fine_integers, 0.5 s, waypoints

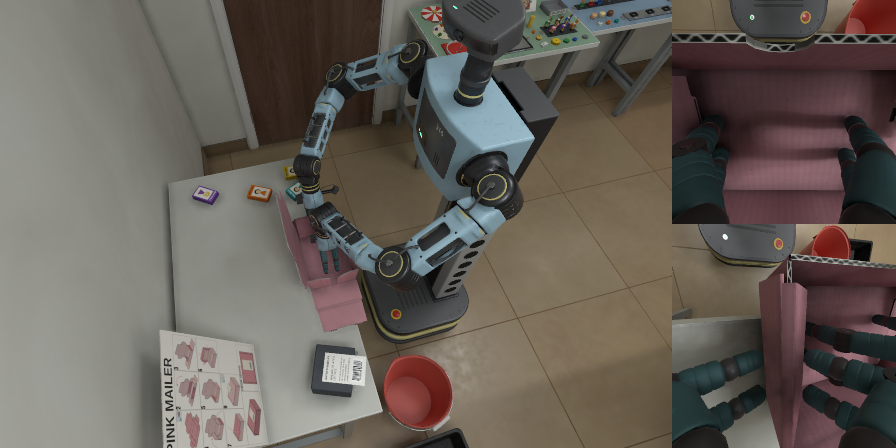R 426 -82 841, 0 36 -93, 0 93 36, 31, tips 18 -23 109, 19 24 109, -19 24 109, -19 -24 109. L 419 25 815, 0 0 -100, 1 100 0, 112, tips 19 66 131, 19 -66 131, -19 -66 131, -19 66 131. Base. Camera 542 646 2016, -13 -51 -85, -97 26 -1
42606,-8233,84079,-35,30847,5784,3133,1840,-2344,10893,1857,2408,10934,-1857,2403,10926,-1857,-2413,10947,41871,2451,81481,82,31404,0,11170,1861,6612,13111,1857,-6602,13097,-1857,-6615,13106,-1857,6551,13118,0,0,0

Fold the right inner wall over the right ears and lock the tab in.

42655,-7763,83278,-36,30694,6647,1468,1840,-1433,10549,1857,1233,10407,-1857,1223,10401,-1857,-1263,10419,41855,2474,81039,47,31438,-44,11148,1860,6507,13122,1857,-6780,13076,-1857,-6248,13226,-1857,6240,13229,-9,-3,0
